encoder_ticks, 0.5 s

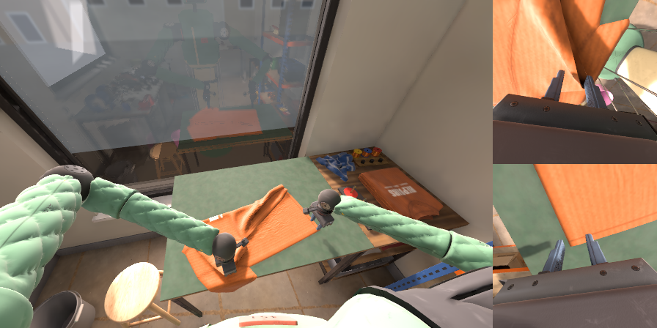R joints -5 63 -27 117 -130 77 -61, 491 -452 58, 0 0 -100, 99 14 0, 40. L joints 73 23 -128 124 -132 66 34, 391 6 56, 0 0 -100, -99 -14 0, 38. Torso joints 916. Base. Head -12 43. Camera 142 -22 880, 71 -15 -69, -20 -98 0
1995,2764,1741,3380,569,2926,1359,40,2879,2305,595,3455,550,2794,2434,38,916,0,0,2048,1915,2537

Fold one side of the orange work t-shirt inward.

1985,2768,1741,3382,566,2918,1362,40,2860,2297,594,3470,528,2814,2461,42,916,0,0,2048,1915,2537
